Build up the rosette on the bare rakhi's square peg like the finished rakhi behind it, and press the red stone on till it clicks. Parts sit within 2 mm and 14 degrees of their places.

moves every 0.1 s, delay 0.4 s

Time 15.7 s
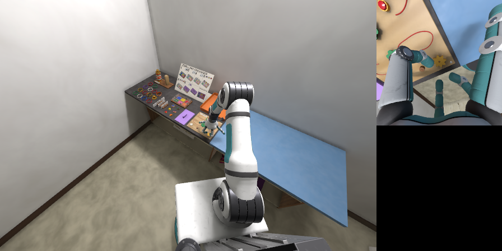C552 R545718403499600500448500414044t500470632i612463629m517524632r483524632l387463629e544575340

R501504499
hold
hold
Rm499499500r501499500
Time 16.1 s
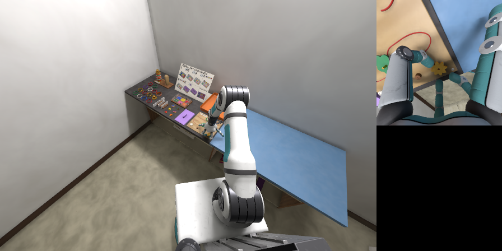C552 R545726403500600500449500414044t500470632i612463629m517524632r483524632l387463629e544580343

Rt500503500m497496500r503496500
Rt500507500m495493500r505493500
Rt500510500m494491500r506491500
Rt500510500m497496500r503496500
Rt500500499m500499499r500499499
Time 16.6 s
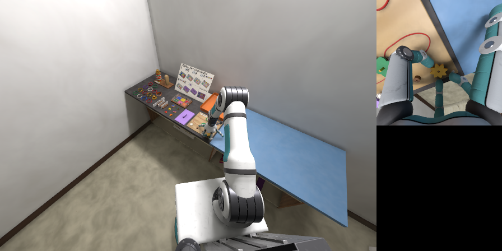C552 R545728403500600500449500414043t500470632i612463629m517524632r483524632l387463629e544581344

Rt500501497i498501502m498497497r501497497l502501502
Rt500502496i494502505m498496496r502496496l506502505
Rt500503498m498497498r502497498
Ri494502505l506502505
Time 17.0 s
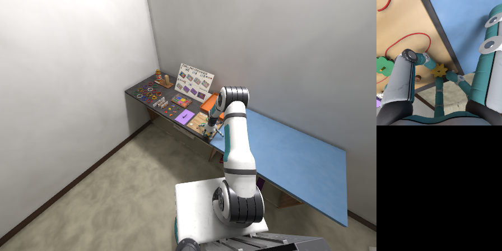C552 R545727403500600500449500414031t500476634i612463629m513519634r487519634l387463629e544581344

Ri494502505l506502505
Ri494502505r503498498l506502505
Ri494502504l506502504
R500498499i495502503l506502504
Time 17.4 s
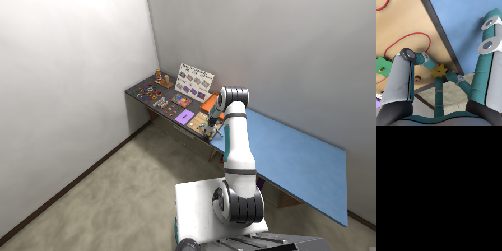C552 R545728403500600500449500414031t500475632i607465634m513518632r486518632l392465633e544581344

R500493499i496501502l505502503
R500487500500501500500i495501503m498498498l505502503
R499477504500508500500
R497469510500515500500i496501502l504501502
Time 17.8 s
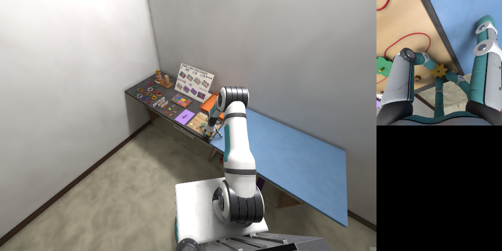C552 R545728403500600500449500414031t500475632i600468639m513518633r486519632l400467639e544581344

R492476524500520500500
R487488538500523500500
R485497541500521500500
R487499536500518500500
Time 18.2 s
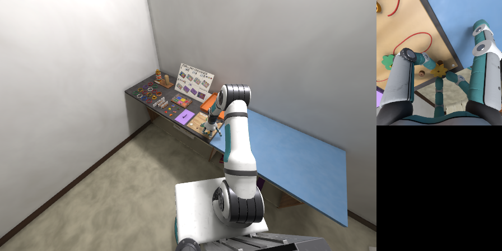C552 R544718405500600500439500421031t500475632i595469642m513518632r487519632l405470642e543576341

R490500528500515501500
R493500522501512501500
R495500514501507500500
R497499508
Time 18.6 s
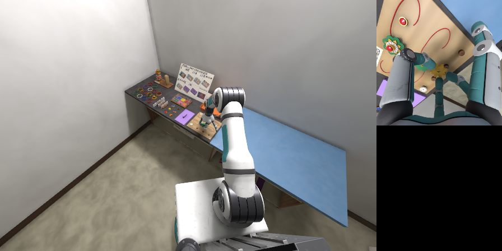C552 R539716420501600500419500441031t500475632i593469643m513518632r487519632l407470643e541582344

R499499503
hold
hold
hold
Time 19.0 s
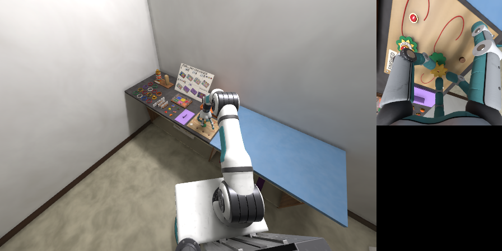C552 R536716429500600500411500454031t500475632i593469643m513518632r487519632l407470643e539591347

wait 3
R501504500
R501510500501499500500
R501514499
R501514499501499500500
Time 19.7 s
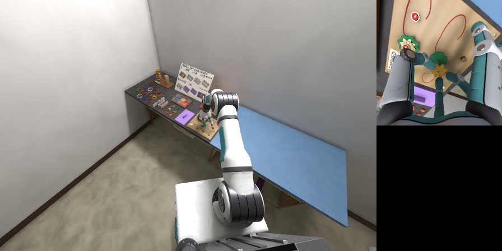C552 R536716429500600500411500454031t500475632i593469643m513518632r487519632l407470643e539591348

R501511499
R500507499
R500504499
R500503499
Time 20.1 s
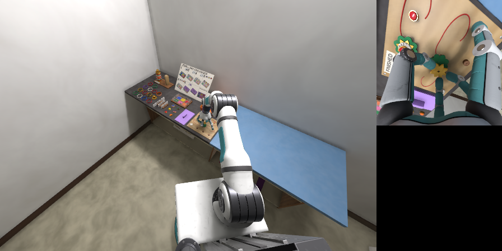C552 R536721430500600501412501453031t500475632i593469643m513518632r487519632l407470643e539594349

R501502499
R501502499
hold
hold
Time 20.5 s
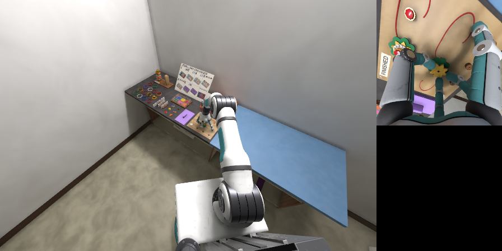C552 R536724430500600501412501452031t500475632i593469643m513518632r487519632l407470643e539597349

hold
R500500499
R500502499
R501502499
R501501499t500503498m498499499r502498499
Rt500501500m499500500r501499500
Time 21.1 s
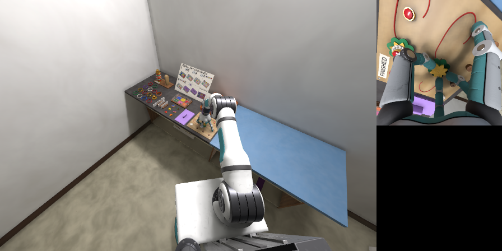C552 R536725430500600501412501452031t500475632i593469643m513518632r487519632l407470643e539598350

Rt500499500m501500500r500501500
Rm501501500
Rt500498500r499501500
Rt500496500i507498496m503504500r497503500l493498496
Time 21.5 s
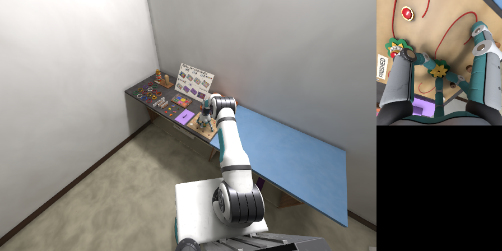C552 R536726429500600501412501452031t500475632i593469643m513518632r487519633l407470643e539599350

Ri513496492m503504500r497504500l488496492
Rt500498500i515495490l487496491
Ri511497491l489496492
Ri507498494r499501500l493497494
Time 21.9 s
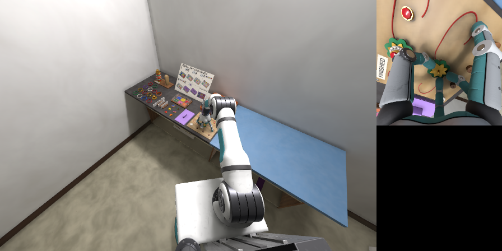C552 R536727429500600501412501452033t500474632i593469643m514519632r486519633l407470643e539599350

Ri505499496l494498495
hold
hold
R501494499
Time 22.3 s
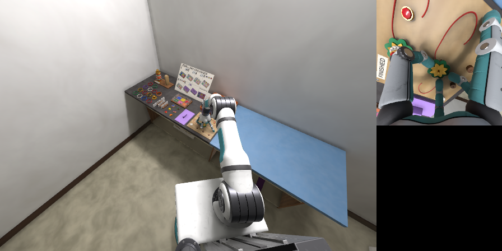C552 R536727429500600501412501452041t500471632i608465634m517523632r484523633l394466634e538599350

R500488499500501501500t500502500m499499500r501498500
R494478500500504501500t500501500m500499500r500499500
R486474500500507500500t500503499i498500501m498498499r502498499l502501502
R471480502499510500500t500502500i500500499m499498500r502498500l499500499
